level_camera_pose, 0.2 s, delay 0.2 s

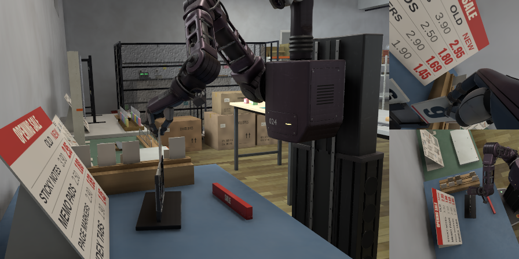R -93 162 895, -10 91 39, -100 -8 -5, 0, tips 13 34 104, 20 44 105, 5 44 104, -8 34 48, -18 34 44. Base. Camera 355, 0 17 98, 100 3 0
R477540474490591539400492495000t500500500i500500500m500500500r500500500l500500500 B500500500

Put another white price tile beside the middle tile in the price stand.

R477543474490591539400491495000t508541469i493476486m498480486r500500501
